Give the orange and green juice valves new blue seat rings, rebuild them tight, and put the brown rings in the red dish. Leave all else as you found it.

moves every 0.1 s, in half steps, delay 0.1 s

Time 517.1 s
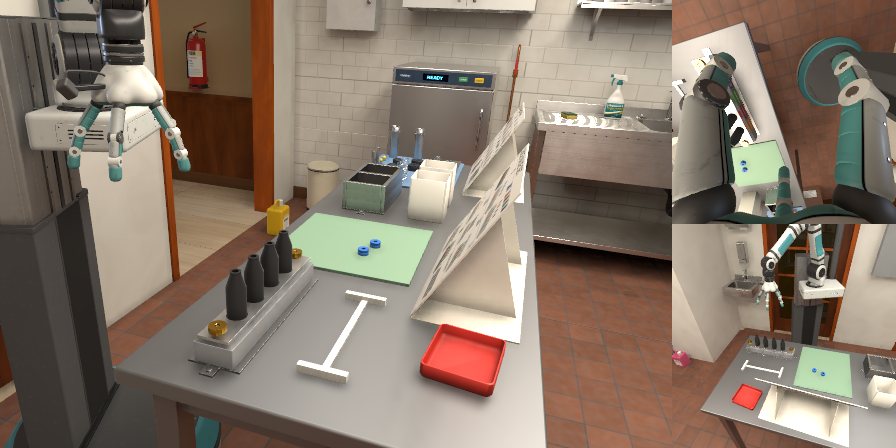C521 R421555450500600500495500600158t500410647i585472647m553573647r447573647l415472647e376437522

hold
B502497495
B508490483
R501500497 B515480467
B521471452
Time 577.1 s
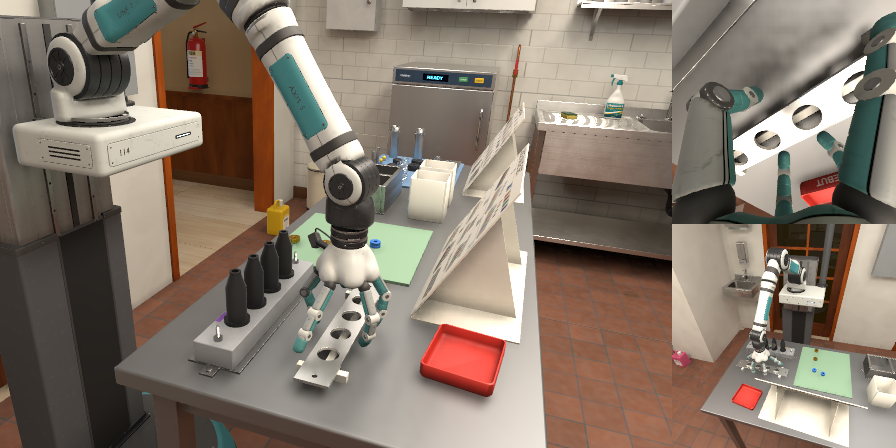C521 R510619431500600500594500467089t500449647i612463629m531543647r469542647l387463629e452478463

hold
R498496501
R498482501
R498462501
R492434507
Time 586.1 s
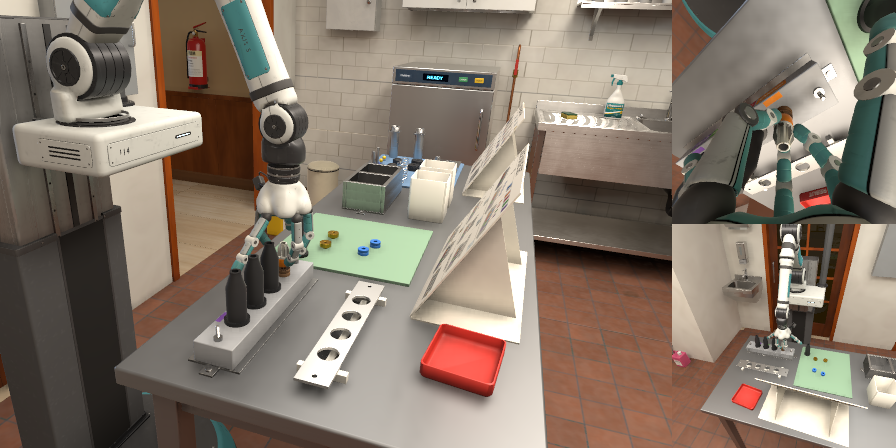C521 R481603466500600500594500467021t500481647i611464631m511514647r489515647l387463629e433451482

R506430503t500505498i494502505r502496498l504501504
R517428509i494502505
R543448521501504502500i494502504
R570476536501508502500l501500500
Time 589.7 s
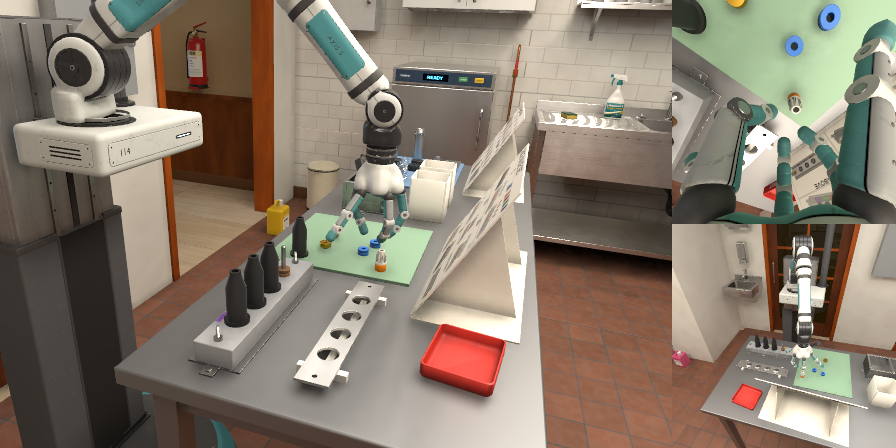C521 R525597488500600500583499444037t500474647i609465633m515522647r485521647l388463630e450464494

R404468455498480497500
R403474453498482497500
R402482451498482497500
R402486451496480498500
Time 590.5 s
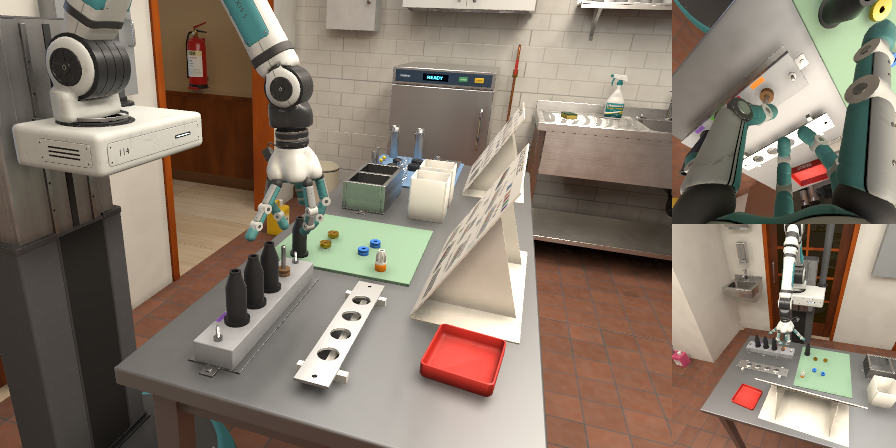C521 R485589468507600498594493466036t500474647i609465633m515522647r485521647l388463630e423444487

R489572493498500501500
R496576498
R497562499
R497542499t500502500m500499500r501499500
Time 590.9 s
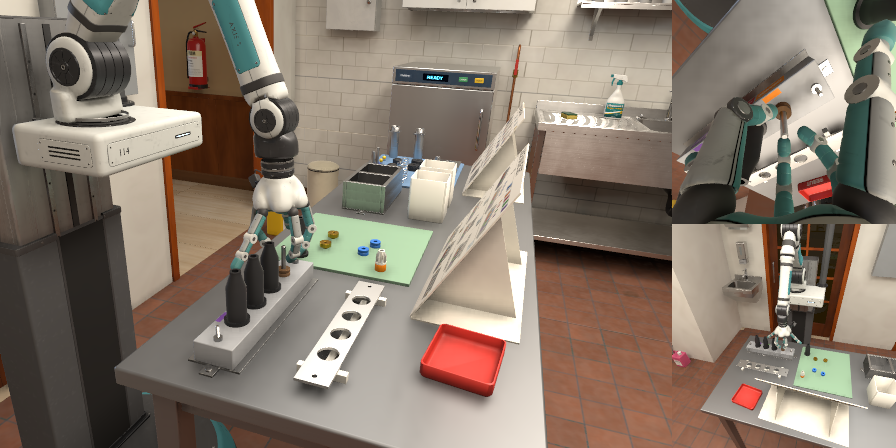C521 R481604466507600498594493467036t500474647i609465633m515522647r485521647l388463630e433451482

R497522499t500505500m498496500r503496500
R497508499t500506500r503495500
Rt500506500m497496500r503495500
R497500499t500506500m497496500r504495500
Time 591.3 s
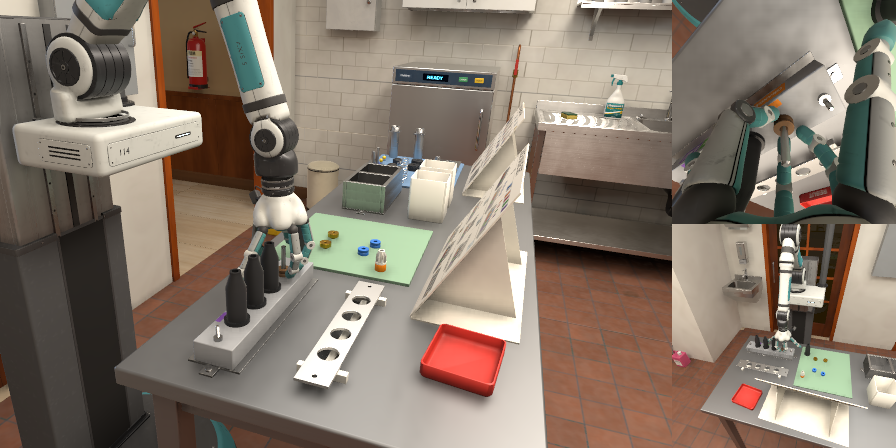C521 R481610466507600497594493467029t500478647i609465633m514519647r487518647l388463630e437454481

Rt500506500m497496500r504495500
Rt500501499m497496500r501499499
Rt500504497i503499497m499498498r502496497
R497488499i501499499l502501502
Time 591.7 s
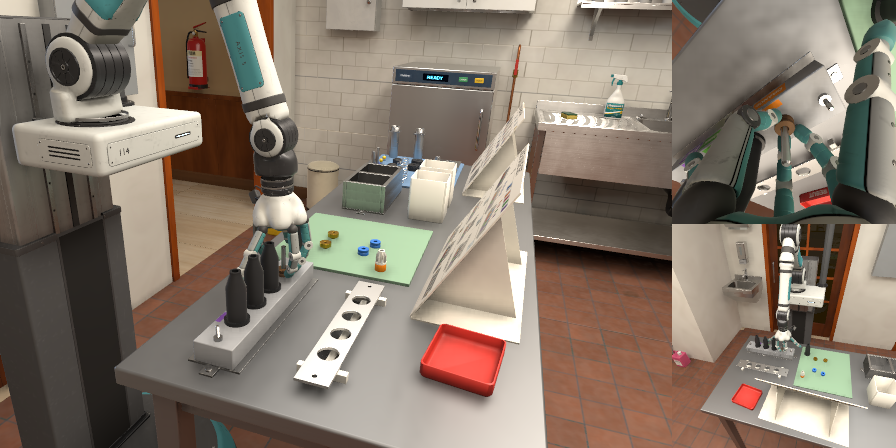C521 R481610466507600497594493467023t500482648i609465633m512516648r489516648l388463630e437454481

R497470499t500504498l503501502
R497448499i500500499r502497499l503501503
R497434499
R501426497l504501503
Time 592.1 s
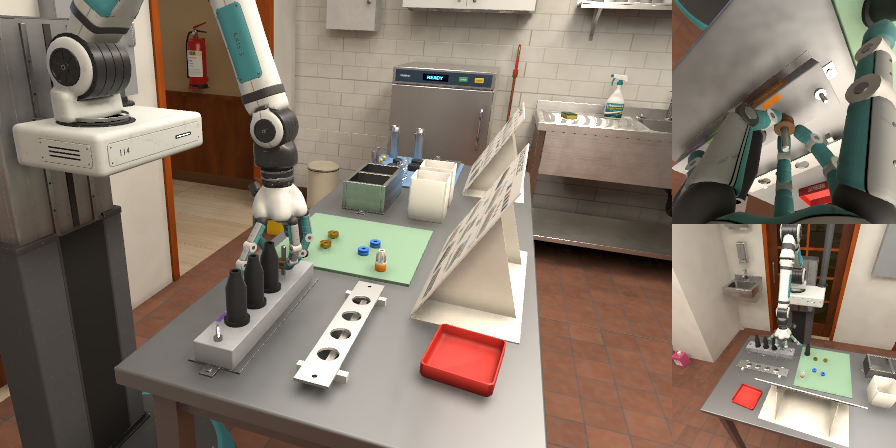C521 R481604466507600497594493467023t500481647i609465633m512516646r489516647l390464632e433451482

R508424493i502499498l501500501
R530434476
R557452455l501501501
R574478440499492498500l500501500
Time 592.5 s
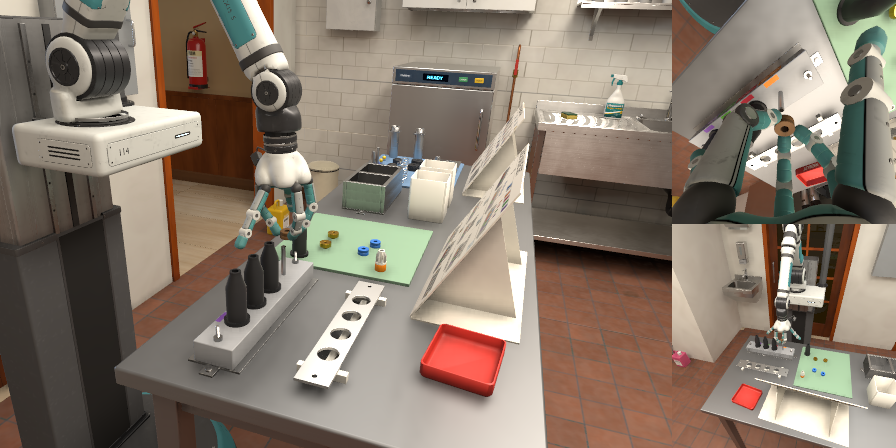C521 R484589464507600497594492467023t500481647i605466636m512516646r489516648l391464633e423444485

R580500434495480496500
R580514434494474494500m499499500r502496498l501500500
R583520435493474492500
R582524433493478492500l502500502
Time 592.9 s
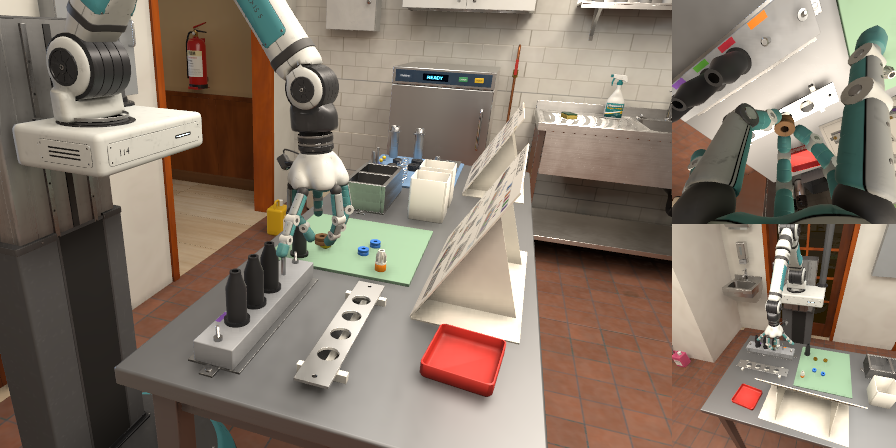C521 R504588448510599496598489481023t500481647i605466636m512517646r489516648l393466634e434453478

R580528434494482494500
R580530434497484495500
R581530436496482493500m499498499r501496498l499500499
R583530435494482494500
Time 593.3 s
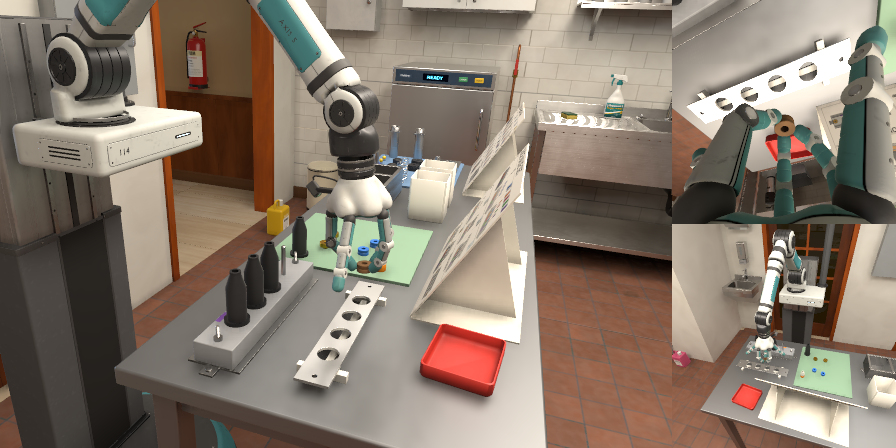C521 R522595434514599495599486495023t500481647i605466636m512517647r489516647l394465635e446466469

R581530436494484494500
R580530434496484493500
R580530434496484493500
R577528438496484493500
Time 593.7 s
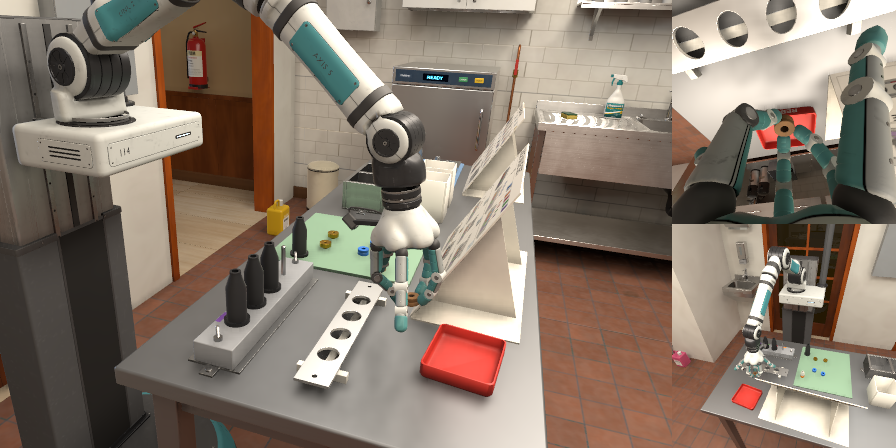C521 R538601422518598494598483507023t500481647i605466636m512517647r488515647l395466636e453479464

R570526445496486493500
R552520458495488496500
R533512474496492498500
R516504488
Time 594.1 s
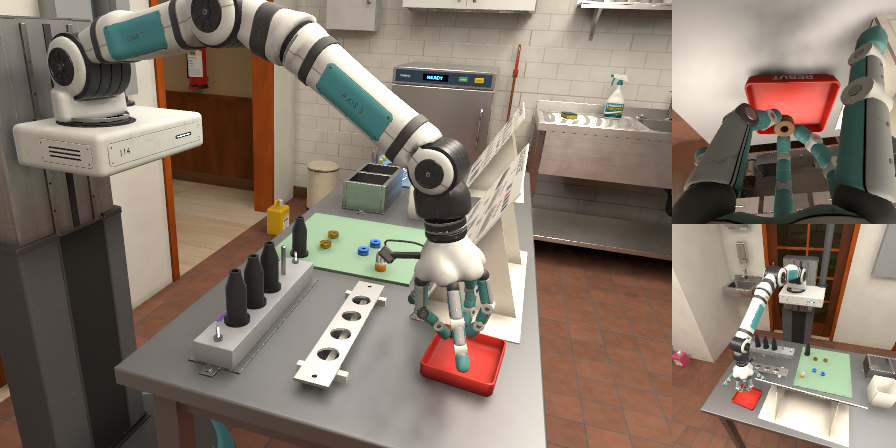C521 R553607410521598494596481518023t500481647i605466636m512517647r488515647l395466636e459500458

hold
hold
R498498501499500498500
hold
